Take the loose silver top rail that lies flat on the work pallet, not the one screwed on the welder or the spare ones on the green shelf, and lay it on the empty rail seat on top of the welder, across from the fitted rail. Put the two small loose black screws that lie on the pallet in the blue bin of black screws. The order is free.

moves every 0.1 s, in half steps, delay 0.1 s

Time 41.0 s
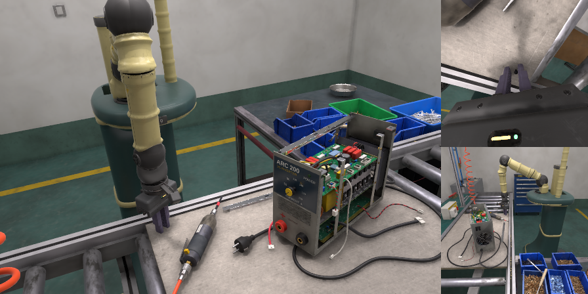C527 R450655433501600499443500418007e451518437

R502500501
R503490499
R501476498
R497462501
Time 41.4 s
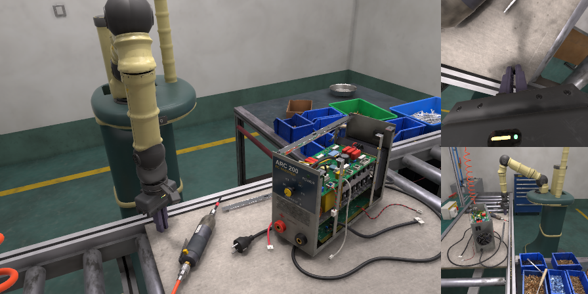C527 R450654432501600499443500418007e451517438

R499456504
R501460503
R502470501
R500484500
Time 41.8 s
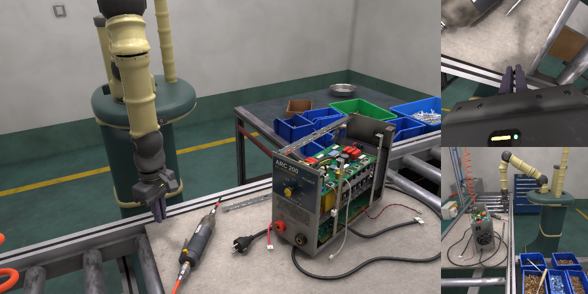C527 R450646432501600499443500418007e448509441

hold
hold
hold
hold
hold
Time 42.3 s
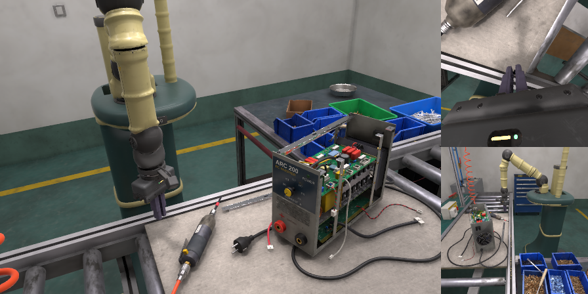C527 R450644432501600499443500418007e447507442

hold
hold
hold
hold
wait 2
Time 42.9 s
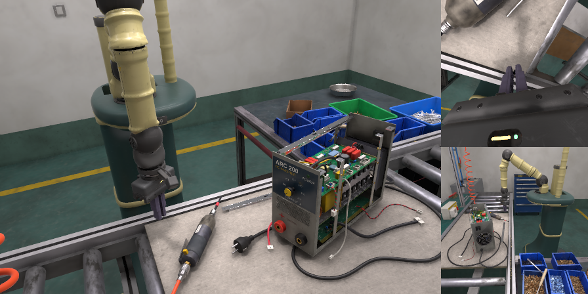C527 R450644432501600499443500418007e447507442

hold
hold
hold
hold
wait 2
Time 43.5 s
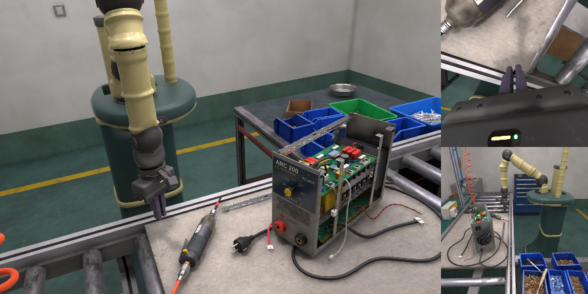C527 R450644432501600499443500418007e447507442

hold
hold
hold
hold
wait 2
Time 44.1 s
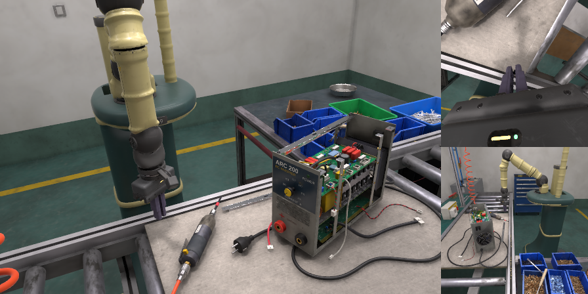C527 R450644432501600499443500418007e447507442

R500498500
R502490501
R505478504
R520466516
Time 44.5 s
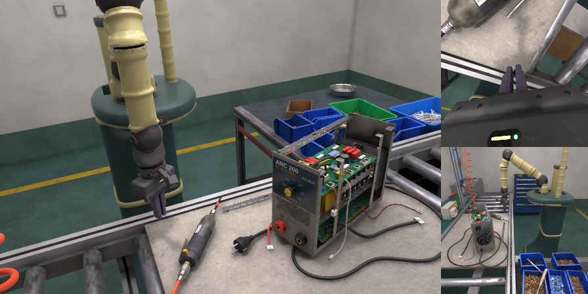C527 R450642432501600499443500418007e446506443

R538460531
R562466547500496500500
R576476561502492501500
R583484566502488501500
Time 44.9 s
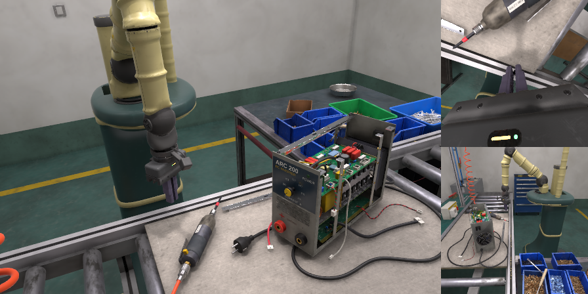C527 R461635440501600499445500417007e452499450

R584488568500488500500
R583490572500486500500
R580494573501486498500
R580494573501486498500
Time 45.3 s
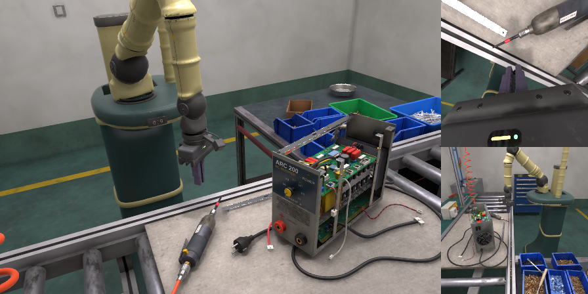C527 R479632456501600499454500411007e468496463

R582494574500484500500
R582494574500484500500
R580494569500484500500
R581492565502482501500
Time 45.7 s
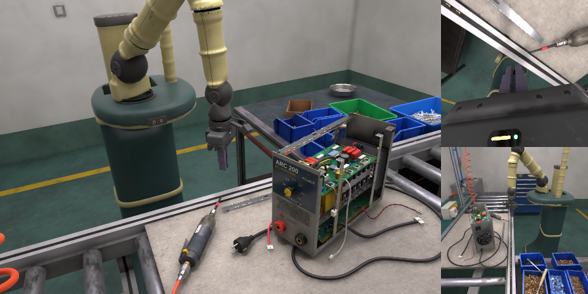C527 R496631472501600499464500407007e481496477

R583490566503480499500
R582490568501482498500
R583492570500482500500
R583492570500482500500e530510547
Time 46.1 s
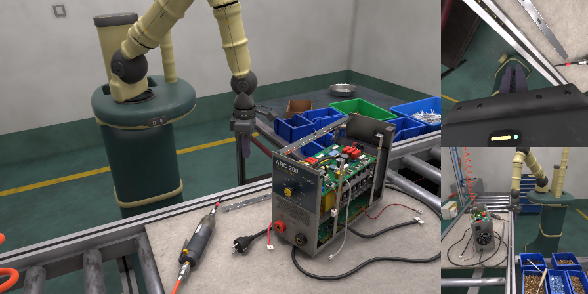C527 R514629486501600500477500403007e489496489

R580492567500482500500e526514539
R579494564501484498500
R581496565501484498500
R580494567500484500500
